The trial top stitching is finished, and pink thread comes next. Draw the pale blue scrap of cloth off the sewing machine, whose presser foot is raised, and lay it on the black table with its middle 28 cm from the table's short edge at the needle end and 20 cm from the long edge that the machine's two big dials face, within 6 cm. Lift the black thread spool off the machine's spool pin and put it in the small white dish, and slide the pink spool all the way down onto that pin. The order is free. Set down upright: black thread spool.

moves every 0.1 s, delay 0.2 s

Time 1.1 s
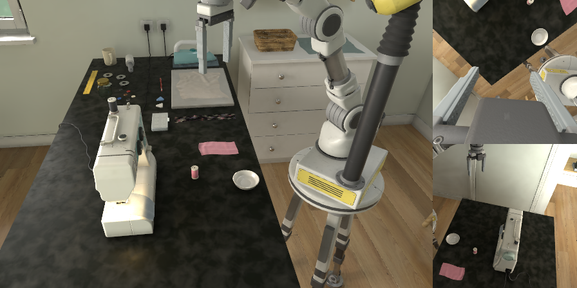C537 R503583439500600500563500578080e570564467

hold
R494504504501499501500
R486509511503497504500
R475517520505494507500
R466522527507492509500
R460526531508491510500
R458527532508490511500
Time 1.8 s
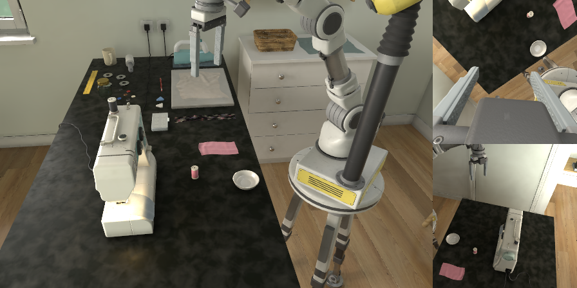C537 R496588444493600504558501582080e571563469

R458526532507490512500
R458525532506490513500
R458526531506490513500
R459525530506490513500
R458525530506490513500
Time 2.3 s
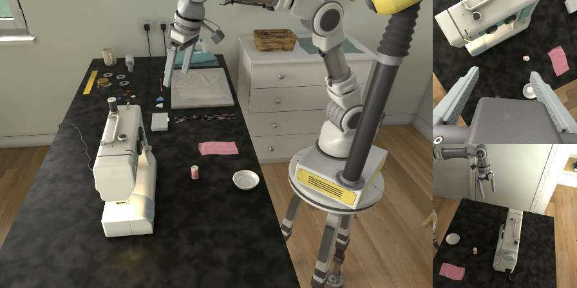C537 R474602460472595513543500590080e572562473

R458525530505491513500
R458525530504491513500
R459525529504490514500
R459524529503490514500
R458525529503490514500
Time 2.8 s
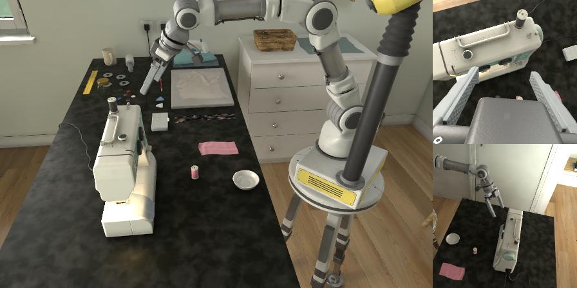C537 R454614473451586515528500596080e569563477

R458525529502490514500
R459525528502490514500
R464521526502492512500
R472516519501494510500
R482509511500496507500
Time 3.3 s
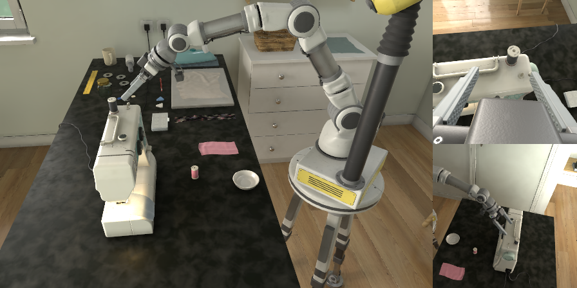C537 R431628489429570507509500600080e561567485

R492504505
hold
hold
R499501500500500500485
R493506501
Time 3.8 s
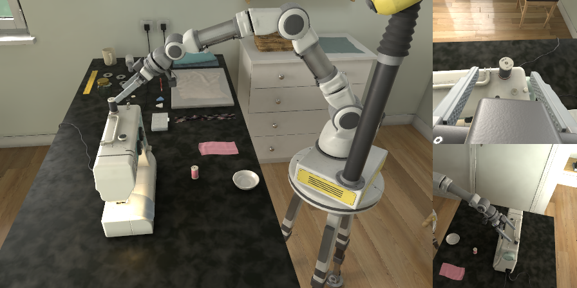C537 R424631493423564504505500600080e556571490

R486513502500500500468
R480519503
R479521503500500500487
R483520502
R488516501
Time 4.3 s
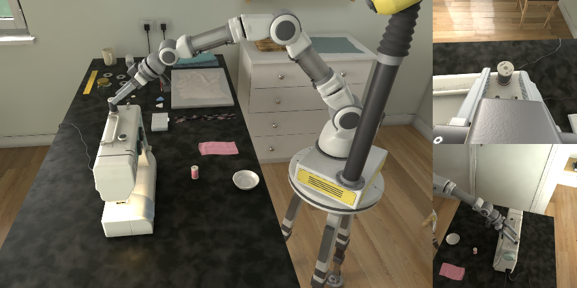C537 R419636494424564504505500600044e551575491

R494509500
hold
hold
R500500501500500500482
R500500501
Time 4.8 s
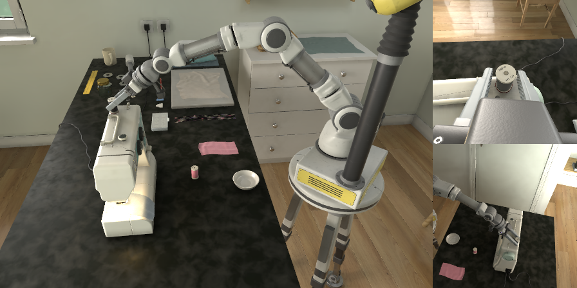C537 R414642494424564504505500600038e545581491

hold
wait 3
R500500499500500500490
hold
R500500500e501500507
R500497501e501500509
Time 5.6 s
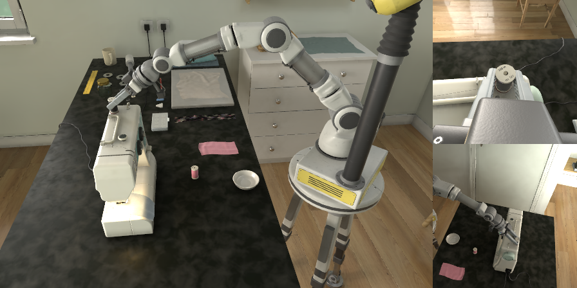C537 R414642495424564504505500600027e545581491

R500492501
R500485499
R500477500
R500471500
R500470500
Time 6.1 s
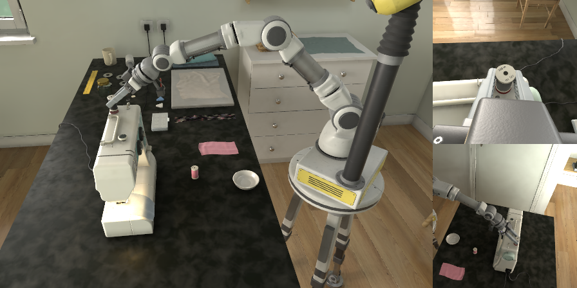C537 R414639494424564504505500600027e546580493

R506475499500502500500
R519487498500508500500
R533497497500514500500
R540502497500517500500
R544505498500518500500
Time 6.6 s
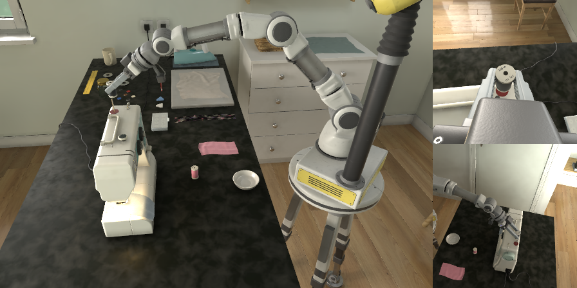C537 R417627494424564507509500600027e551576491

R547507497500519499500
R549510496500519499500
R551514496501519500500
R552519495501519500500
R551522495500518499500
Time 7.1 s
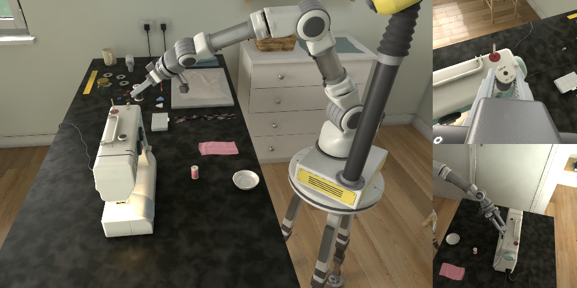C537 R440630493429564530539501592027e567565472

R549526495500516499500
R549530495500514499500
R546533494500512500500
R543535495500511500500
R542537494500510500500
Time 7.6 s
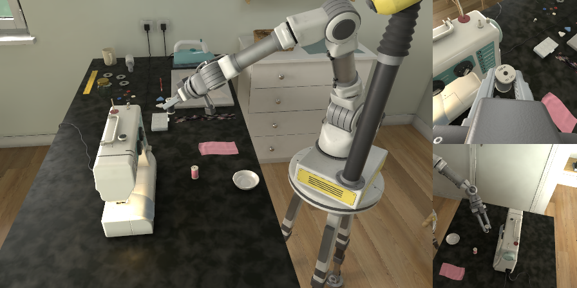C537 R466642491441564549564500577027e579561460

R542538495500510499500
R542538495500509499500
R541537495500509500500
R542537494500509500500
R542538494500509500500
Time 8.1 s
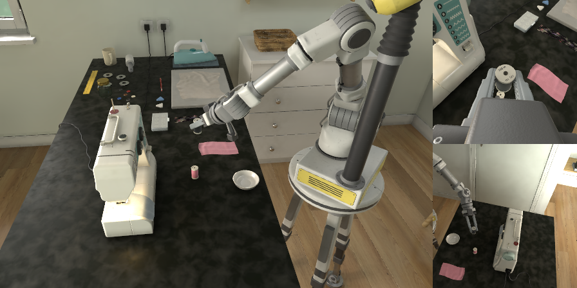C537 R488660489450564559576500564027e584564450

R541538495500509499500e498512480
R541538495500509499500e494511485
R541537495499509499500e492511487
R542536494499509500500e490513487
R539537495500509500500e488516486
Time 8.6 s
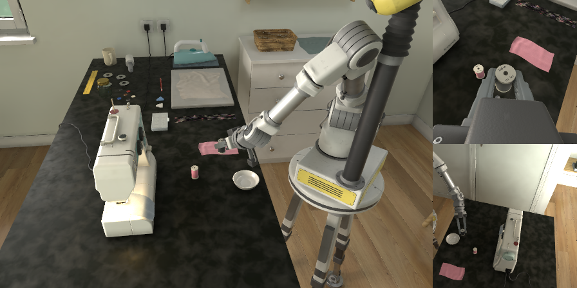C537 R510680487460564566586500552027e584570438

R535537496500507500500e488521481
R527535496499505499500e489522480
R519530497e489520483
R511522498e490515489
R505511499e494508496
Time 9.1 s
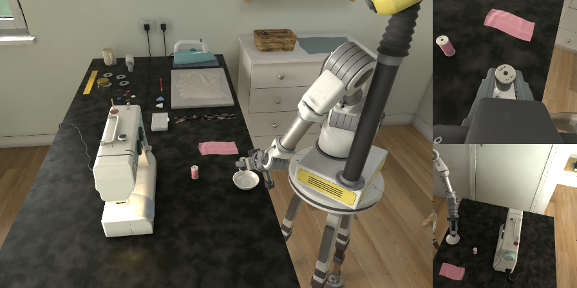C537 R528699485469564570592500540027e579579428

hold
R500500500500500500500
hold
hold
R499506500
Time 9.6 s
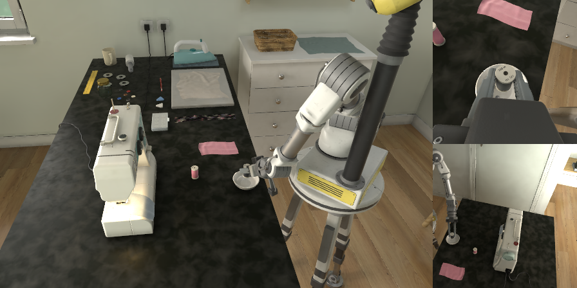C537 R531705484470564570592500539027e577583425

R500513499
R500517499
R500518499e491517490
R500515500
R500512500
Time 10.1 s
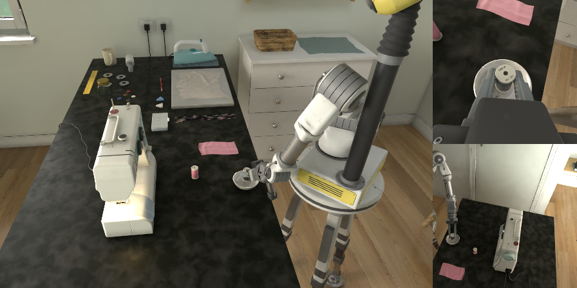C537 R531710484470564571592500539027e576588422

R500506500
R500503500
hold
hold
R500501500500500500518
hold
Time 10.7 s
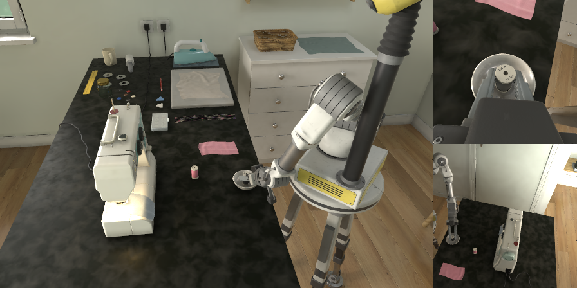C537 R531714484470564571592500539027e573593419

hold
R500500500
R501494499
R501482498
R496470497499498500500
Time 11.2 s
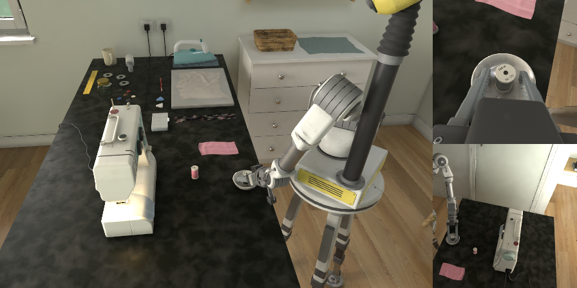C537 R531714484470564571592500539045e573593419

R484463499500494500500
R470468503500488500504
R458484506500484500500
R460497507501485500500e493505500
R476501504501491500500e486501510
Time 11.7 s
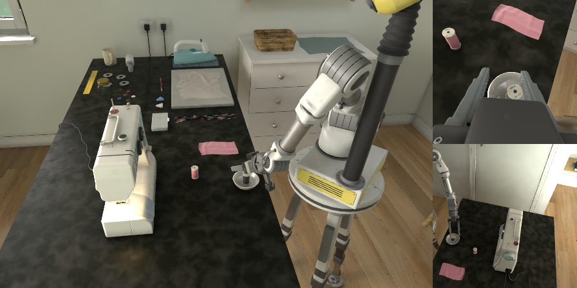C537 R525700484464565567588500547048e578580428

Re482492522
Re481488528
Re481490529
Re482492530
Re483494530
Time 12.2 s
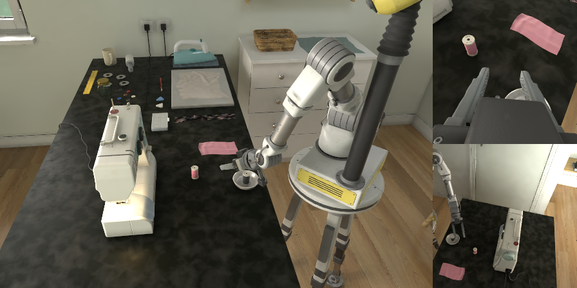C537 R515699485455564562581500559049e571578436

Re483495530
Re483497529
Re484498529
Re484500529
Re484501529
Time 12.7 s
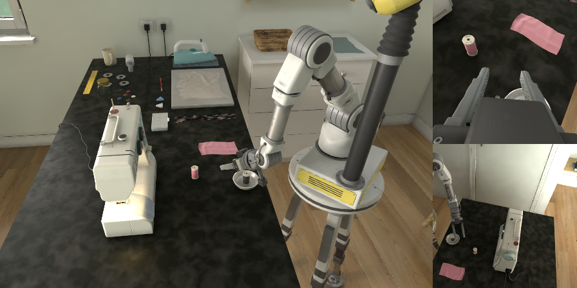C537 R515699485455564562581500559049e561575451

Re484503529
Re484505531
Re484506531
Re485508531
Re484510532
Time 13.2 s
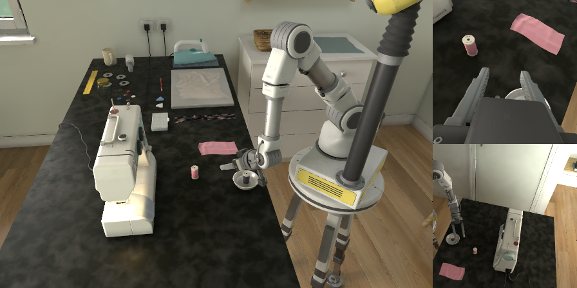C537 R515699485455564562581500559049e553576466

Re484512534
Re485514534
Re485517535
Re485520536
Re485523536
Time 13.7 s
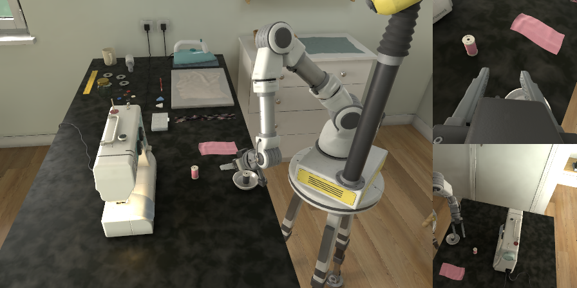C537 R515699485455564562581500559049e545581482

Re485526536
Re486530536
Re487534536
R490502502500496501503e493528533
R471504505500489501500e501514527
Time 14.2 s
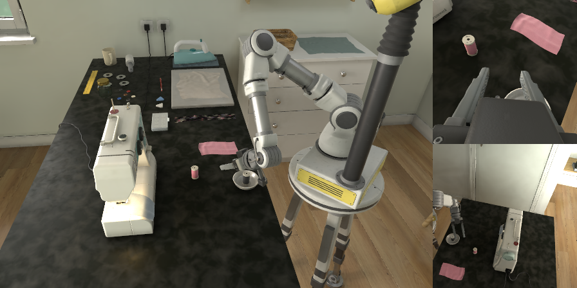C537 R515699485455564562581500559049e537594501

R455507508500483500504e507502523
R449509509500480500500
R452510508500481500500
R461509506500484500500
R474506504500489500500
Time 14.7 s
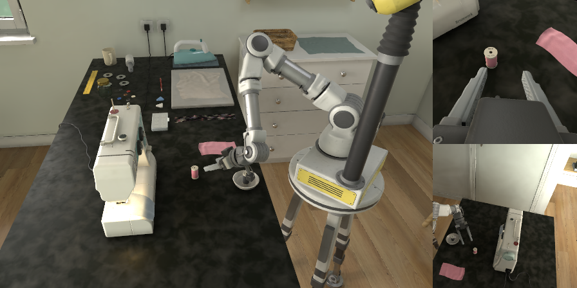C537 R497702488442564550565500576054e537601515

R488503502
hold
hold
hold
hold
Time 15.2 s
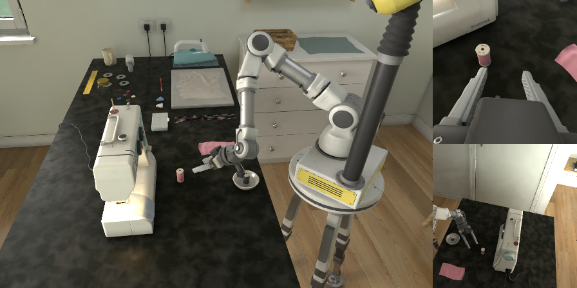C537 R488705489436564542555500583054e538601519

R490500498
R477499496
R464500494
R458503494500499500490
R464515499
R475525503500500500492
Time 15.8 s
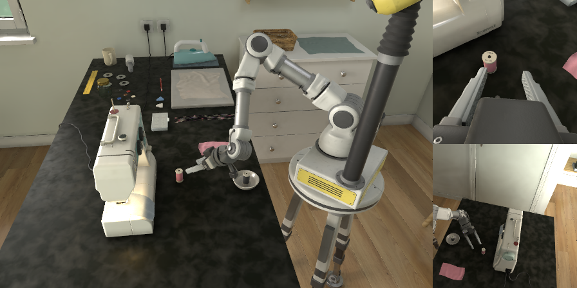C537 R479704487436564542555500583054e537602518

R486526506
R491520504
R496511504
hold
hold
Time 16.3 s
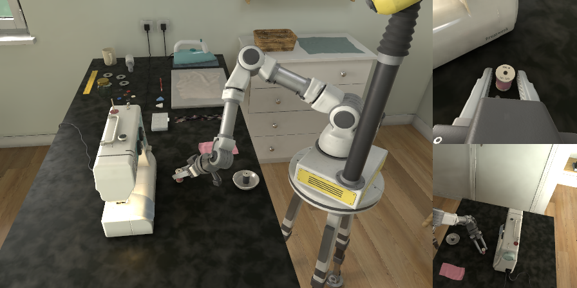C537 R467713488436564542555499584038e532612516

R500500500500500500482
hold
hold
hold
hold
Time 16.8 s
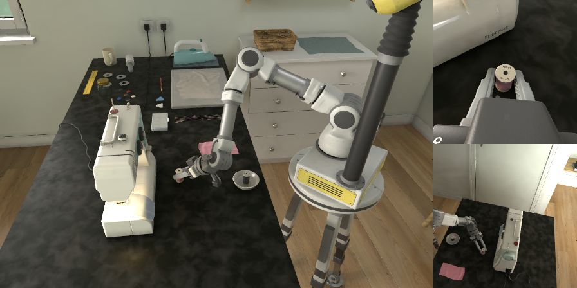C537 R467715489436564542555500584029e531613516

hold
R497488500500499500490
R494474501
R491458502500498501500e516471506
R491451501500496500500e521466507
R492446501500494500500
R493443499500492500500
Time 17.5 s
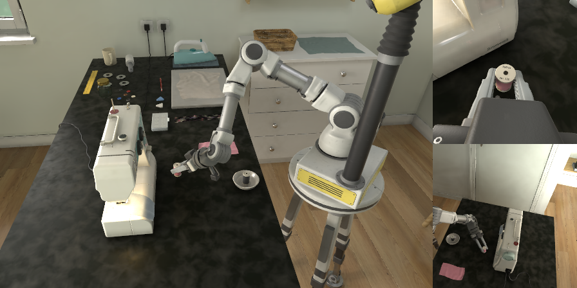C537 R464706489435564541553500585027e535606517

R494444499500492500500
R494444499500491500500
R494445499500491500500e535467503
R494444500500491500500e535470502
R494445499500492500500
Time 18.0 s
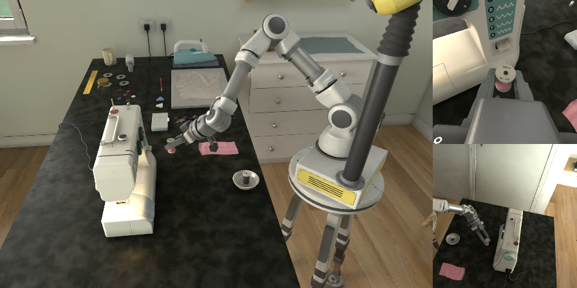C537 R461677489430564532542500591027e551585520

R494444499500491500500
R494445499500491500500
R492444501500491500500e528484501
R484448501500491500500e516494507
R475454503500491500500e502504511
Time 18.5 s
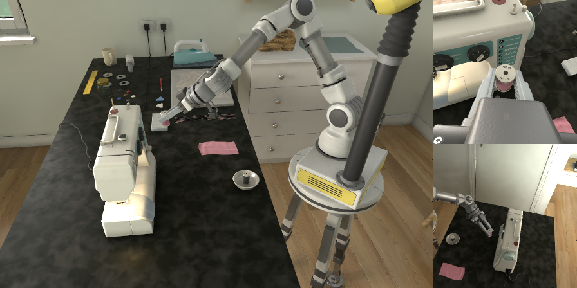C537 R458648488426564521527500596027e568571519

R462466506500491501500e484516513
R452479508500492501500e470526513
R446491509500493501500e461532509
R445498509500494500500e458535503
R450503510501496501500e460534498
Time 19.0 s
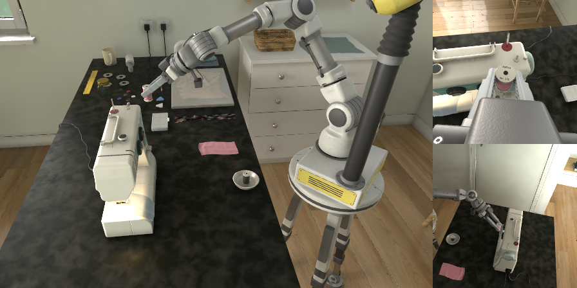C537 R443627490424565509512500599027e566575524

R453504509501497501500
R462504508
R472504505
R485503502
R494501501
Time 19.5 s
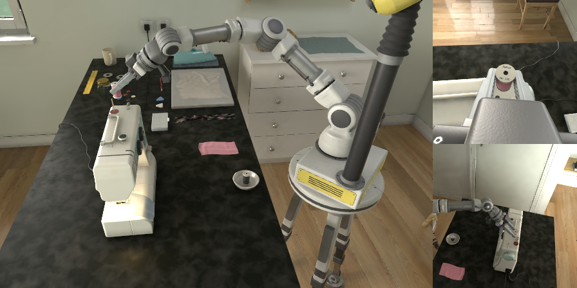C537 R418628494424565503505500600027e546592522

hold
hold
hold
R501503500
R501505500
R501506500
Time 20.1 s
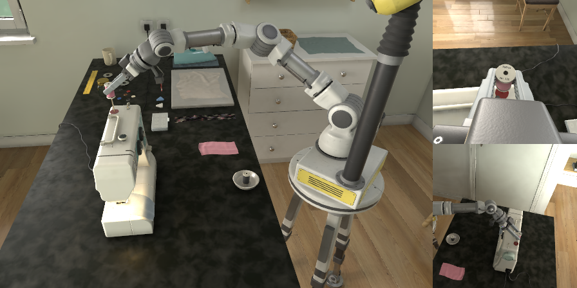C537 R414629494423564504505500600027e543595520

R500505500
R500505500
R500505500
hold
hold
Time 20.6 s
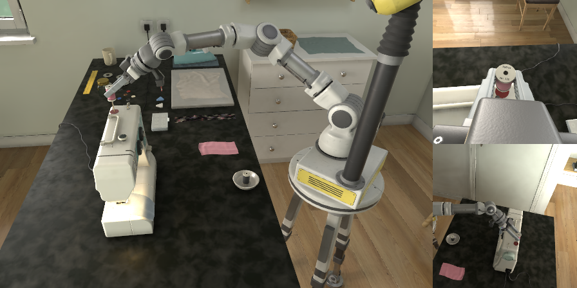C537 R414631494423564504505500600027e543595521

hold
R500509500
R500517500
R500522500
R500521500e498508506
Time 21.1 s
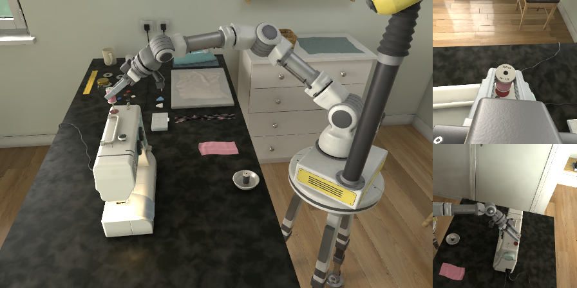C537 R414633494423564504505500600027e543595521

R500517500e498508505
R500513501e499505503
hold
R500502500
hold
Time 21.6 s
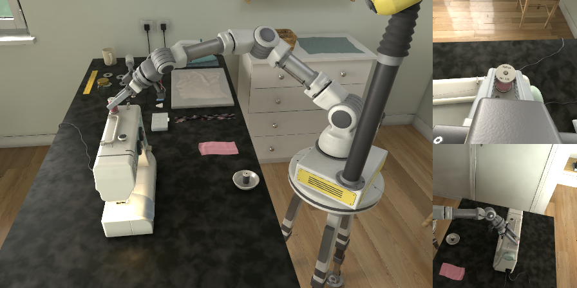C537 R414642494423564504505500600027e542598523

hold
R500502500500500499520
hold
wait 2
R505495499
R515487499
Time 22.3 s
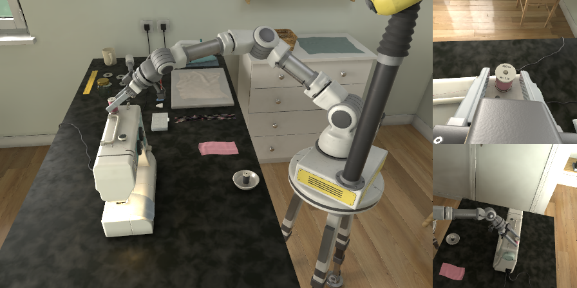C537 R414643495424565504505500600047e542598523

R529481496
R541481490500498499500
R548489482500497498500e535469509
R549501476500496497500e532474506
R547513469499496496503e525479501
